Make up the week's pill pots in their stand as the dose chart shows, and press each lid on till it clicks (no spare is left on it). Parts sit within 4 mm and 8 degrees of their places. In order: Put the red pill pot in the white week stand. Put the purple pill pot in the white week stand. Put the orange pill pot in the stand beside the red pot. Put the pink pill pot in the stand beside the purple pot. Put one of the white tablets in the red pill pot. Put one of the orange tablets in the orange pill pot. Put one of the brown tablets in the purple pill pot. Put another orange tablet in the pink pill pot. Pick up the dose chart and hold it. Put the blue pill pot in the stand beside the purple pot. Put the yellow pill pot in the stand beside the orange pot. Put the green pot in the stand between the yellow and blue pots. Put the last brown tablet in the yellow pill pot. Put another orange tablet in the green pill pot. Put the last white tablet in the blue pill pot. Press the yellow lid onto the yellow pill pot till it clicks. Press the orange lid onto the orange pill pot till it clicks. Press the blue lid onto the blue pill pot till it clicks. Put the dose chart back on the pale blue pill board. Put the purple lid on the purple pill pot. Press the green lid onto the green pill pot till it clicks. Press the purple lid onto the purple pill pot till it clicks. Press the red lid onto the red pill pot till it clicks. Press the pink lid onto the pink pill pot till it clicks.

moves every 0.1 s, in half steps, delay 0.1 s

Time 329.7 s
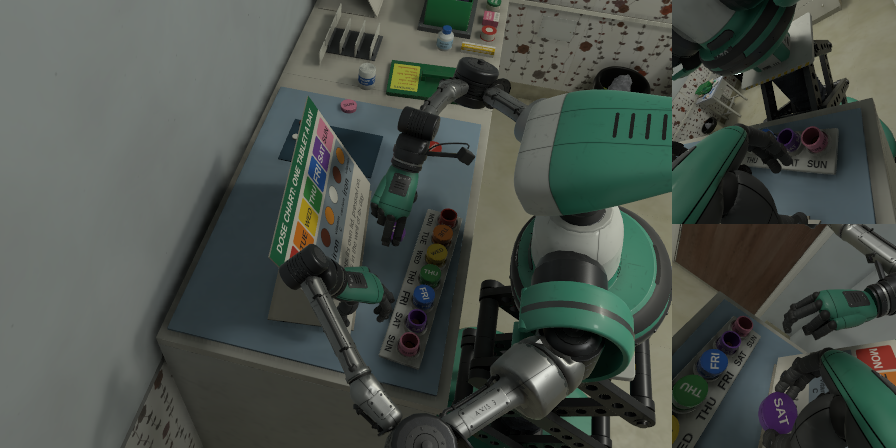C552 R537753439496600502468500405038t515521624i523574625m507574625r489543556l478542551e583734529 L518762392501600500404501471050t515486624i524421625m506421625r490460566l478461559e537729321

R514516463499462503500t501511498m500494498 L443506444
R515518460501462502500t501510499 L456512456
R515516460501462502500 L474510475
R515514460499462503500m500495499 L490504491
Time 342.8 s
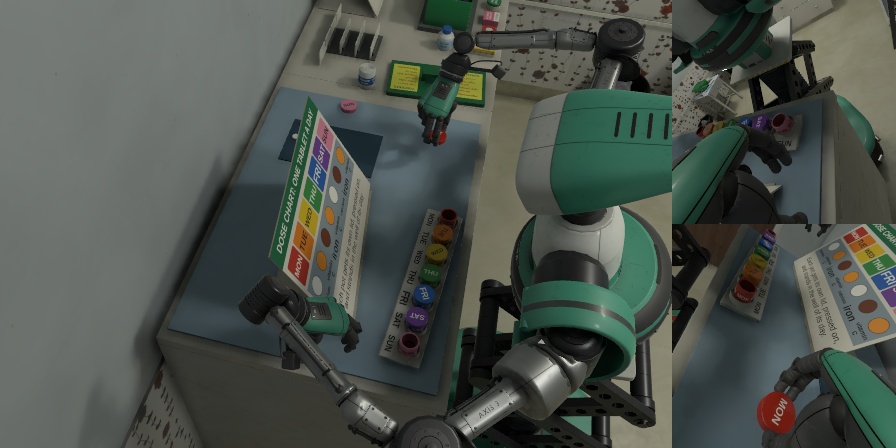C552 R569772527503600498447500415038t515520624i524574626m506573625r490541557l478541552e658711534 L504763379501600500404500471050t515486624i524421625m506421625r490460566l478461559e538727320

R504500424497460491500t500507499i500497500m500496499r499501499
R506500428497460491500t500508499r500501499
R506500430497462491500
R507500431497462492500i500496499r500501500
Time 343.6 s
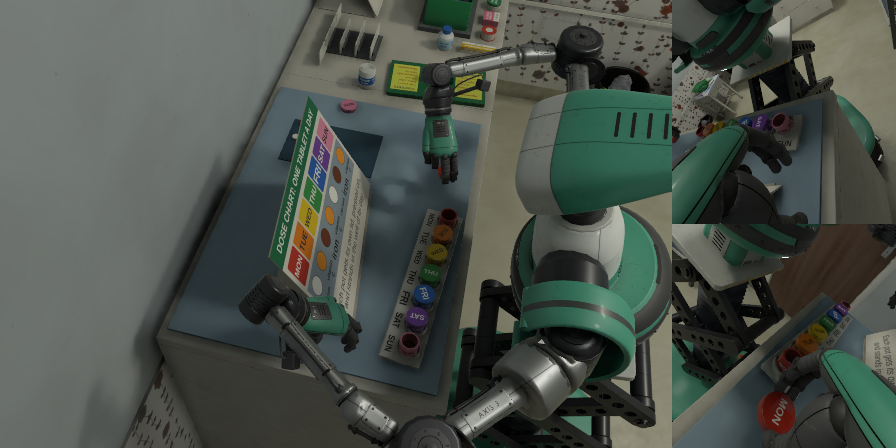C552 R572771497516599500502500400038t515520624i524574625m506573625r490543556l478542551e639722542 L504763379501600499404500471050t515486624i524421625m506421625r490460566l478461559e538728320

R501488427499462492500t500508499
R497488422500462494500
R494488419502464493500
R492492424502470495500e394540479
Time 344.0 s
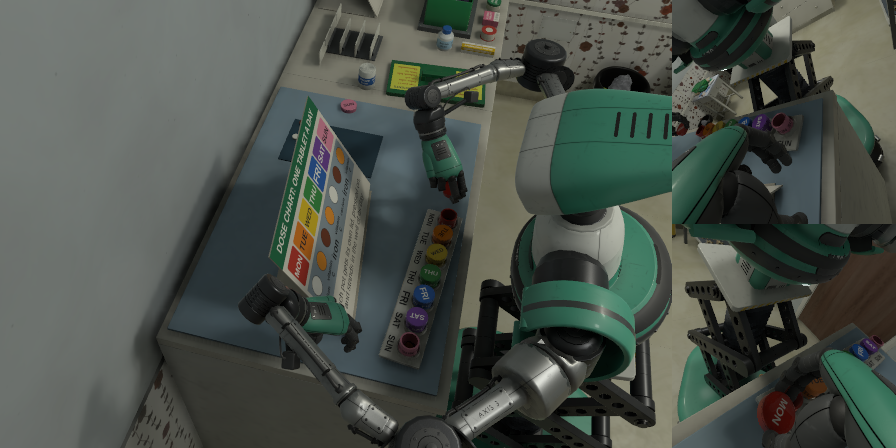C552 R572769483521598505526500404039t515520624i523574625m506573625r490543556l478542551e621732543 L504763379501600499404500471050t515486624i524421625m506421625r490460566l478461559e538728320

R489496436501478496500e413524477
R493498462499488498500t500509498i500496499m500495498e450514484
Rt500511498i500495499m500494498
R502500499500500500500t500509498i500496499m500495498
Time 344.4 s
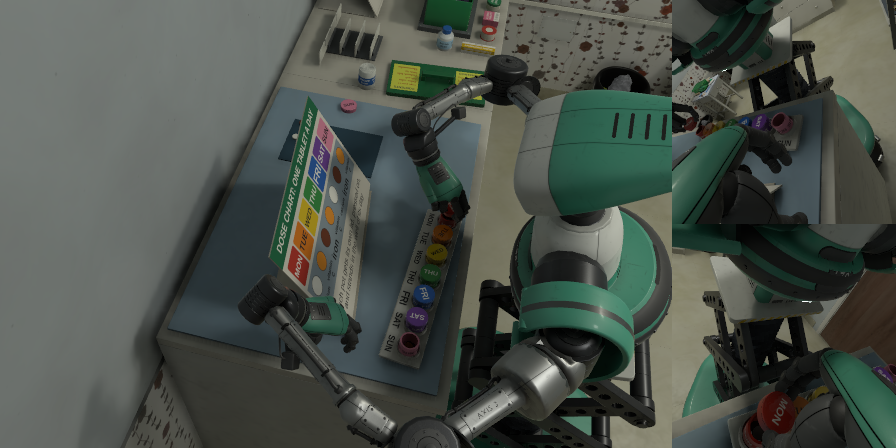C552 R570768469523597511545500411039t515520625i523574625m506573625r490543556l478542551e603739539 L504763379501600499404500471050t515486624i524421625m506421625r490460566l478461559e538728320

Rt500508498i500497500m500496499
hold
R500502500
R497508503
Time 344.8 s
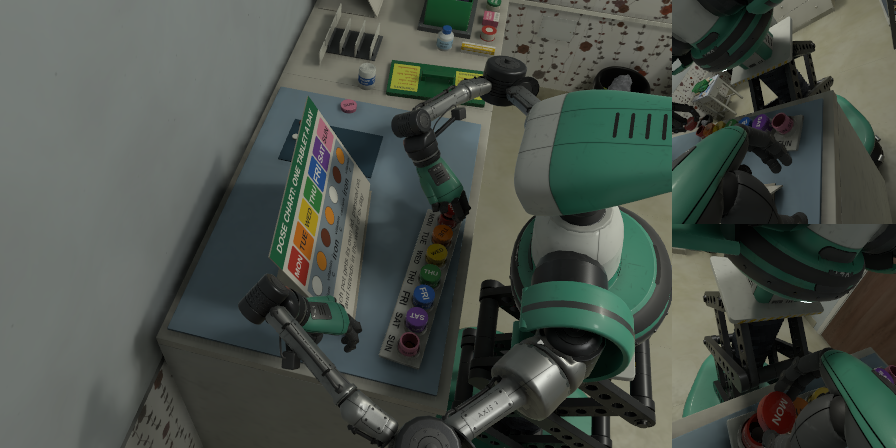C552 R570768468523597512546500411038t515521624i524574625m506573625r490543556l478542551e603739539 L504763379501600500404500471050t515486624i524421625m506421625r490460566l478461559e538728320

R495518508
R493522509
R494522506
R497520503
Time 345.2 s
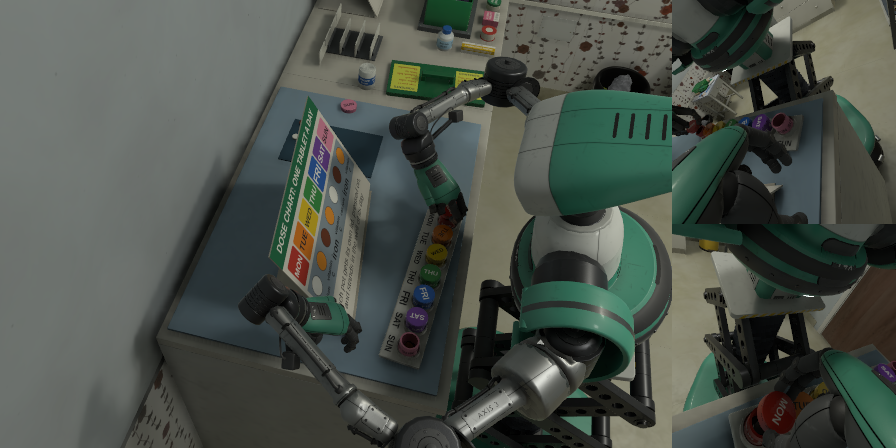C552 R569771469523597512546500411038t515521624i524574625m506573625r490543556l478542551e604740539 L504763379501600500404500471050t515486624i524421625m506421625r490460566l478461559e538728320

R499516503501500502500
R500512500
R502508499
R504504501
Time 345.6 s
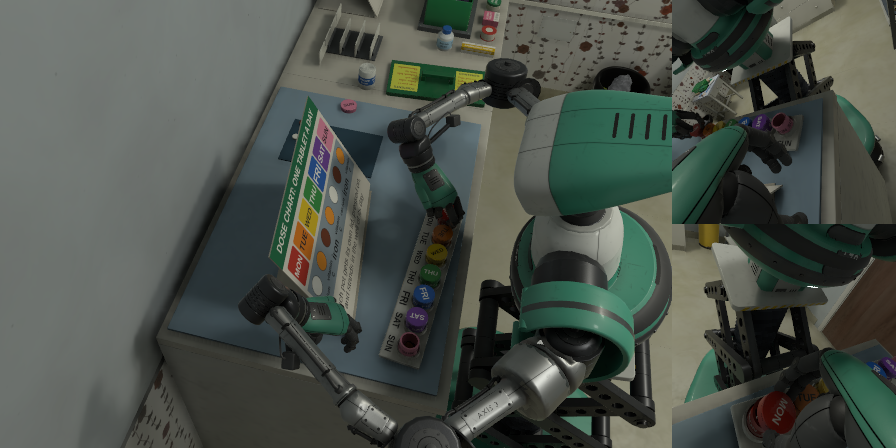C552 R568775470523597512545500411038t515521624i524574625m506573625r490543556l478542551e604741539 L504763379501600500404500471050t515486624i524421625m506421625r490460566l478461559e538728320

R505502502
R505500502
R505500502
R505500502
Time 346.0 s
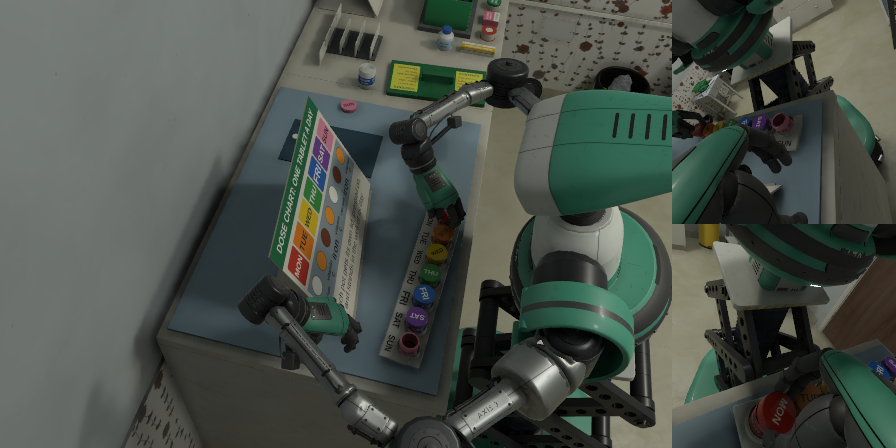C552 R569776470523597512546500411038t515521624i524574625m506573625r490543556l478542551e605741539 L504763379501600500404500471050t515486624i524421625m506421625r490460566l478461559e538728320

R505500502
R503502501499500503500
R503502501498500505500
R505502502493500511500
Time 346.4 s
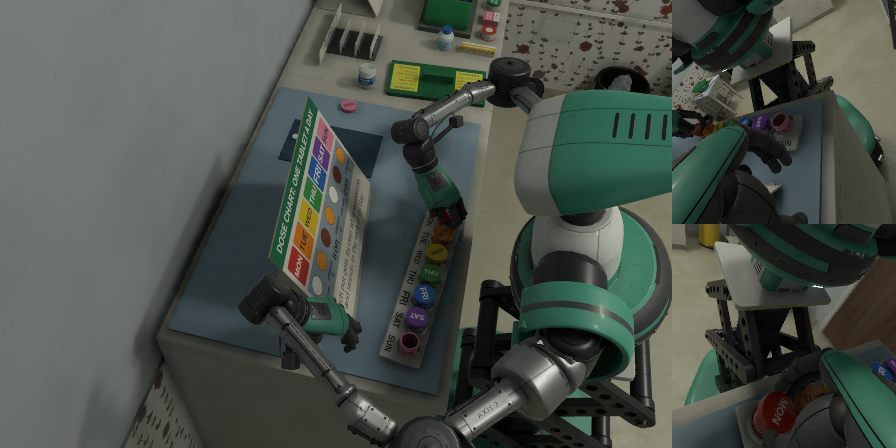C552 R570776471522597512546500411038t515521624i524574625m506573625r490543556l478542551e607741539 L504763379501600500404500471050t515486624i524421625m506421625r490460566l478461559e538728320

R505502502491500516500
R505502502490500519500
R505502502490500521500
R505504502490500519500
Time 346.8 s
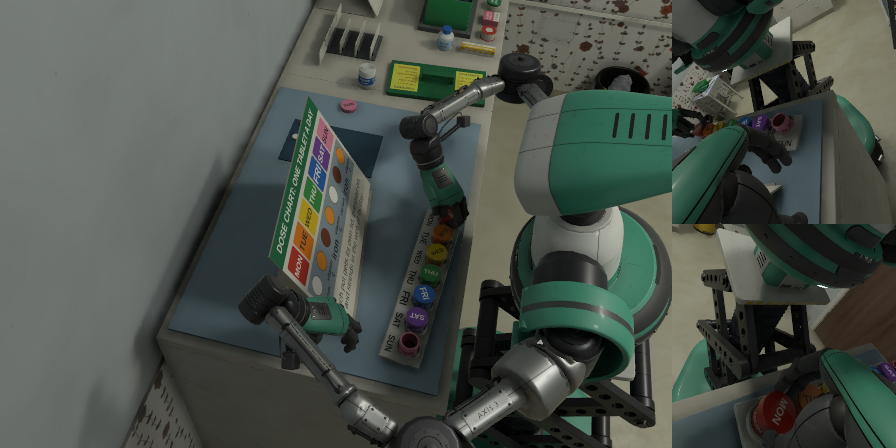C552 R570777471513599507546500411038t515521624i524574625m506573625r490543556l478542551e613738541 L504763379501600500404500471050t515486624i524421625m506421625r490460566l478461559e538728320

R503504501491500516500
R502502499495500510500
hold
R500500500
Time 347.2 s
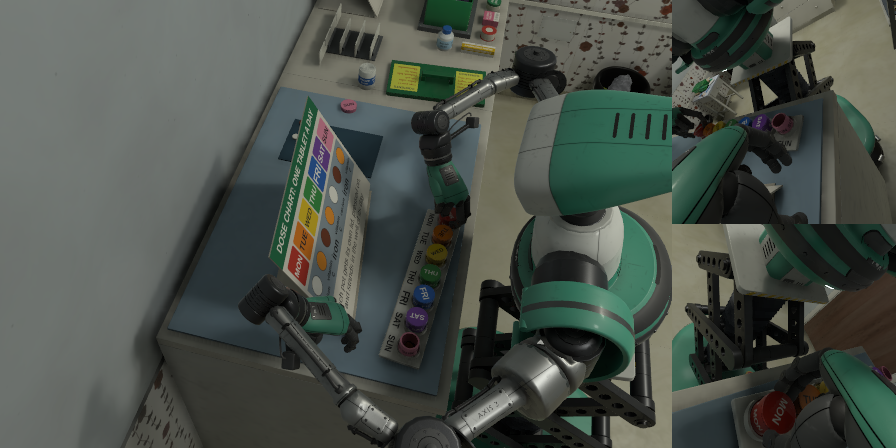C552 R571777471500600501546501411038t515521624i524574625m506573625r490543556l478542551e620735542 L504763379501600500404500471050t515486624i524421625m506421625r490460566l478461559e538728320

hold
hold
R500500500
R500502500498500501500t501514498i498493499m500492498l501500501
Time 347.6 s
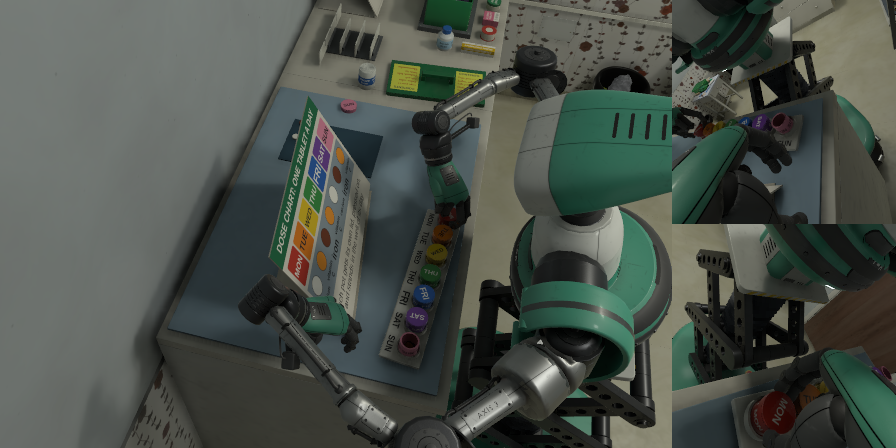C552 R571778471500600501546501411038t515521624i524574625m506573625r490543556l478542551e620735542 L504763379501600500404500471050t515486624i524421625m506421625r490460566l478461559e538728320

R502506499t502521495i498489498m500489497
R502508499t502522495
R500510500t502525493i499487497m500487496
R500514500t503529492i499486497m500486496
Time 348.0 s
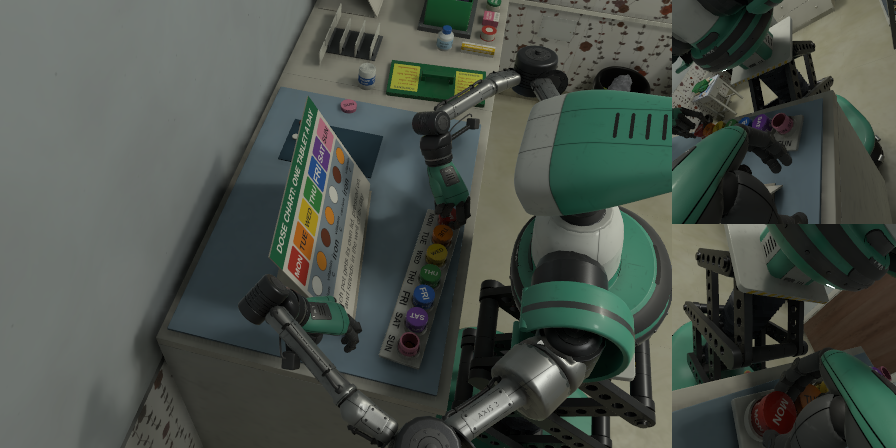C552 R571778471499600500546500411037t515521624i523573625m506572625r490543556l479542551e621735543 L504763379501600500404500471050t515486624i524421625m506421625r490460566l478461559e538728320

R501516502t503532490i498485496m500484495l500500499
R501516502t503534489i498484496
R501514502
Rt503533489
